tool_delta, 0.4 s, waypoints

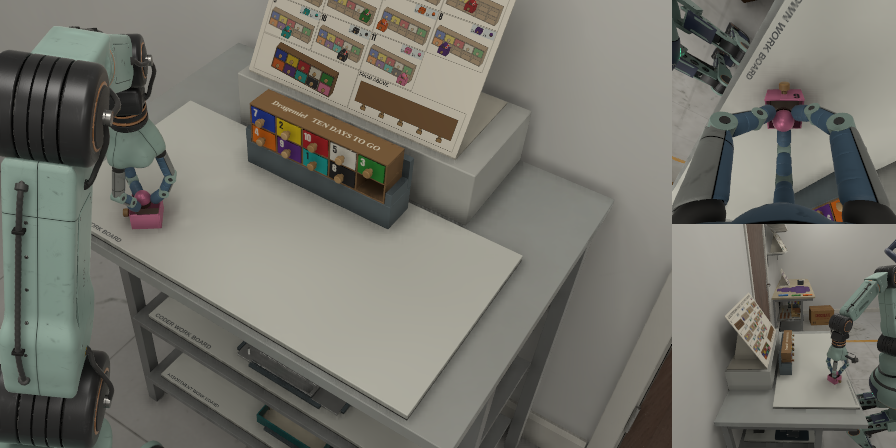R -281 869 943, 0 100 1, 43 -1 90, 21, tips 0 -19 146, 16 9 146, -16 9 146. Base. Camera 1732, 2 70 72, 100 -3 0

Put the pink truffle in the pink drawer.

R500500505500500499484t500505498i495497498m505496498 B500500500
